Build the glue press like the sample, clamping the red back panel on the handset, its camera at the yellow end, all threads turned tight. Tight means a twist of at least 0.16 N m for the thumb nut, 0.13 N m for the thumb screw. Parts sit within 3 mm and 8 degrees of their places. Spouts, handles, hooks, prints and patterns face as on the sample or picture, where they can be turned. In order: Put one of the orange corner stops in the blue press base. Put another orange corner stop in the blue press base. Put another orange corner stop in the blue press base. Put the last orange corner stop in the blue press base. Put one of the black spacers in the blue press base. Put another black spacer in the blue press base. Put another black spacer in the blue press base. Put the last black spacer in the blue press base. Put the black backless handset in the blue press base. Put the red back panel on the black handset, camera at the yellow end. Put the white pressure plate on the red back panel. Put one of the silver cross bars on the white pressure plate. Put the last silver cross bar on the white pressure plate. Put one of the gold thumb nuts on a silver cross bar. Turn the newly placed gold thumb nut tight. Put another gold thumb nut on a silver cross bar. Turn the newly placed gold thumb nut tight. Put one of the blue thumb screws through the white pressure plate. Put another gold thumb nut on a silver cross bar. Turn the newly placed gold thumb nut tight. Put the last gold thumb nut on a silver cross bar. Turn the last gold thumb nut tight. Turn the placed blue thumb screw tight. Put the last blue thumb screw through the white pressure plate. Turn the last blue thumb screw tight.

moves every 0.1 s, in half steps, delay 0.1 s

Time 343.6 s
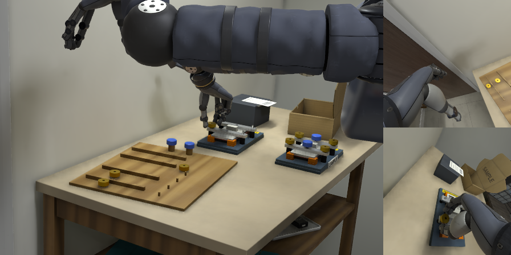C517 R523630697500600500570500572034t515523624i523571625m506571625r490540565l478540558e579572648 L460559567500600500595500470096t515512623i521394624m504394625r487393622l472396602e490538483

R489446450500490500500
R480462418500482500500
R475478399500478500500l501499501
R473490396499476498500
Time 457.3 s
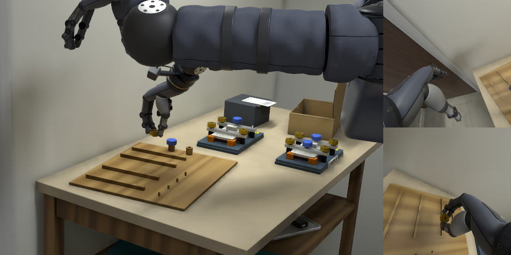C517 R490619631500600500436500577018t515530624i524563625m506562626r490543556l478542551e579563652 L460558566500600500595500470096t515512623i521394624m504394625r487393622l472396602e490539483

R569500577500526500500
R569500577500524500500
R569500577502524499500
R570500578501526497500
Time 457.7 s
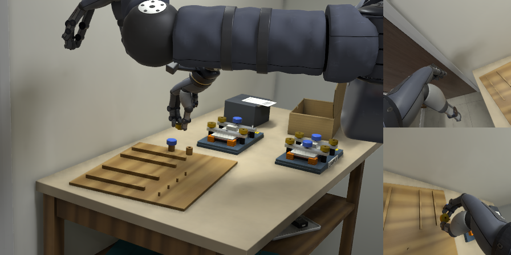C517 R505619648499600500452500587018t515530624i524563625m506562626r490543556l478542551e594558657 L460558566500600500595500470096t515512623i521394624m504394625r487393622l472396602e490539483

R569500577499526498500
R569500577500526500500
R569498577500524500500
R572498577502524499500
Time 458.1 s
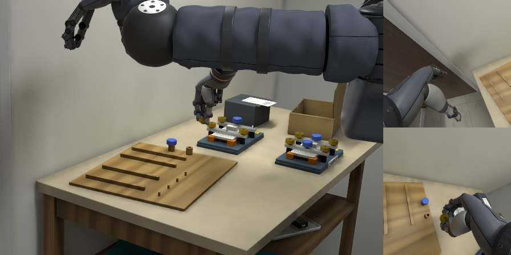C517 R520619665500600500470500595018t515530624i524563625m506562626r490543556l478542551e607552659 L460558566500600500595500470096t515512623i521394624m504394625r487393622l472396602e491539483

R572500577502526499500
R569500577500526500500
R569502577500526500500
R569504577500526500500
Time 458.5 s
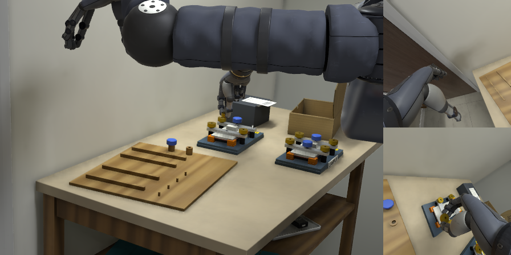C517 R536619682500600500488500599018t515530624i524563625m506562626r490543556l478542551e617546660 L461558566500600500595500470096t515512623i521394624m504394625r487393622l472396602e491539483

R569508577500524500500
R564516573500524500500
R557526561502522499500
R534532537502514499500
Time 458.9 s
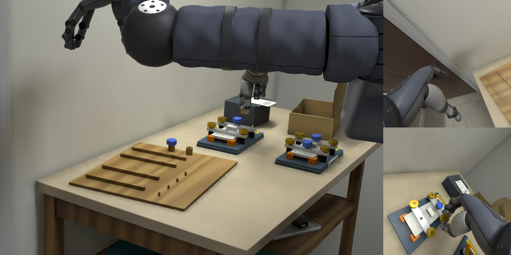C517 R550622698499600500507500600018t515530624i524563625m506562626r490543556l478542551e622542659 L461558566500600500595500470096t515512623i521394624m504394625r487393622l472396602e491539483

R515532516
R503526505500502500500
R503518501
hold
